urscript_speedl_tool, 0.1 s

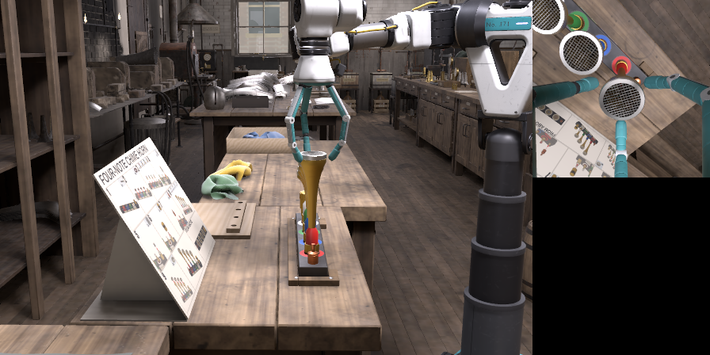R 96 219 1209, 0 100 0, 22 0 -98, 65, tips 0 -39 199, 34 19 200, -34 19 200. Base. Camera 471, 0 22 98, 100 1 0

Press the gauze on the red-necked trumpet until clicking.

speedl(in_tool([0.001, 0.003, -0.064, 0.00, 0.00, 0.00]), a=5)
rq_move(163)
set_thumb([0.000, 0.025, 0.005])
set_index([-0.029, -0.016, 0.000])
set_middle([0.032, -0.023, 0.001])
set_base([0.000, 0.000, 0.00])
